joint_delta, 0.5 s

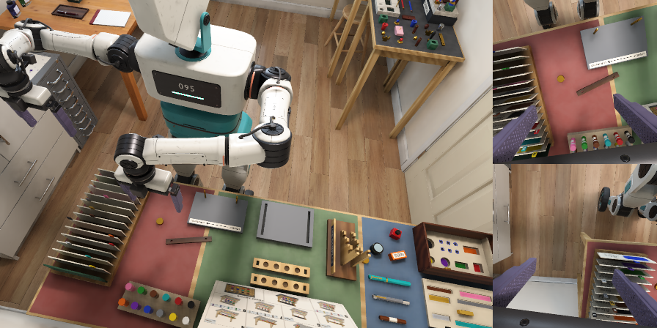R joints 4 89 23 122 -75 114 -145, 302 -409 279, 0 0 -100, 0 100 0, 128. L joints 109 11 -97 87 -71 88 -105, 441 -5 248, 0 0 -100, 0 100 0, 128. Torso joints 385. Base. Camera 726 290 1032, -52 -8 -85, -24 97 5

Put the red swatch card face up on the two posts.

R504489505503497512502500 L500497500498500501501500 B505501549
